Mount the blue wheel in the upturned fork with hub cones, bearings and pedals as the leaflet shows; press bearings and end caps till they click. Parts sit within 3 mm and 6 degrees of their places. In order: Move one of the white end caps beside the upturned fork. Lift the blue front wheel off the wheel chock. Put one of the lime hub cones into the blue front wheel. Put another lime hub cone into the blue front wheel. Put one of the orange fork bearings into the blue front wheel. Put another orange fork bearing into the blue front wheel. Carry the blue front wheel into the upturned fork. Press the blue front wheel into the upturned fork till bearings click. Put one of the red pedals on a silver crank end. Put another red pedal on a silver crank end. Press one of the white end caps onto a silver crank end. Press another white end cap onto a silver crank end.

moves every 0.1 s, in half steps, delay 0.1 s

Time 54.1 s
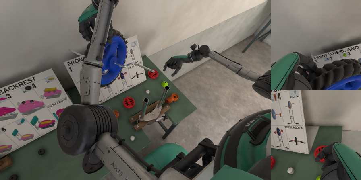C557 R558669390452567444441522578035t515513625i515581626m507544575r490541566l478539559e638610329 L473583357511599493584487447044t515483625i521424626m505424625r488425622l472429609e476573273

R522546509531482492500 L493496498499464498500e509486514
R516546505533482491500 L495496497499464498500e501476510
R509542501533482491500 L495494497499464496500e491458503
R504538494529482492500 L492496496501464496500e485452501
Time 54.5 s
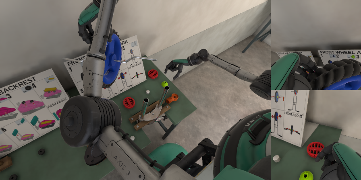C557 R562680393463581455431508572035t515513625i515581626m507544575r490541566l478539559e636610329 L471583357515599496595485472044t515483625i521424626m505424625r488425622l472429609e477570276

R500526494521486495500 L492494496501464496500e489454497
R498516494516490497500 L494496496501464496500e491452499
L496494495501464496500e493452498
L496496495501464496500e499460503
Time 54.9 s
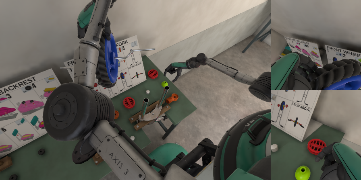C557 R562685392469588465425500566035t515513625i515581626m507544575r490541566l478539559e635612328 L470583357518598501598482498044t515483625i521424626m505424625r488425622l472429609e475560276

L498496494501464497500e501462504
L498494494503462497500e503466503
L497494492503462497500e503468503
R499498498 L498494494503466497500e503466503
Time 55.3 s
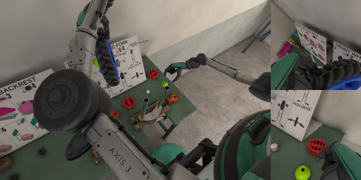C557 R562685392469588465425500566035t515513625i515581626m507544575r490541566l478539559e634611328 L469583356518598509594480528044t515483625i521424626m505424625r488425622l472429609e475551276

L498498494501474497500
L501494496501484497500e503488503
L501494497499492498500
hold
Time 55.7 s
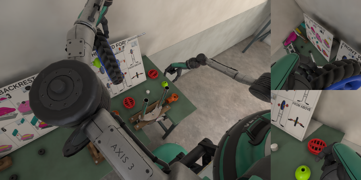C557 R562685392469588465425500566035t515513625i515581626m507544575r490541566l478539559e635612328 L469583356518598512589479540044t515483625i521424626m505424625r488425622l472429609e475549277

hold
hold
R492506496
R484516491499502498500
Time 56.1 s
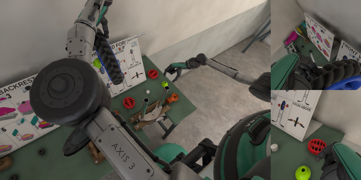C557 R562685392469588465425500566035t515513625i515581626m507544575r490541566l478539559e635612328 L469583356518598511589479541044t515483625i521424626m505424625r488425622l472429609e476548277

R481524487
R483526487
R485528486
R489528487
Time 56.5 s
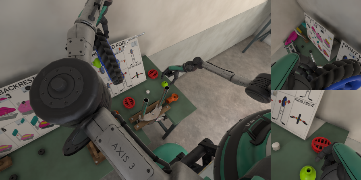C557 R558691389469588465425501567035t515513625i515581626m507544575r490541566l478539559e631613327 L469583356518598512589479541044t515483625i521424626m505424625r488425622l472429609e476548277

R492524490
R496516493
hold
R501506496
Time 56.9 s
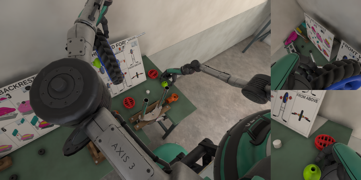C557 R557695388469588465425500567035t516512625i515581626m507544575r490541566l478539559e627614327 L469583355518598512589479541044t515483625i521424626m505424625r488425622l472429609e476548277

Lt504453481r500507499
Rt499500500
Rt499503500i499497500
R501502496t499505500i499495500
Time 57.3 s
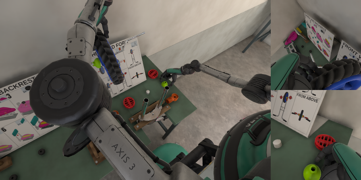C557 R557695388469588465425501567035t516512625i515581626m507544575r490541566l478539559e627613327 L469583355518598512589479541044t516483625i521424626m505424625r488425622l472429609e476548277

R501500496499500498500i500495500
R501500497i501495500
Rt500504500i500494500
Rt500504500i500494500 L502494499
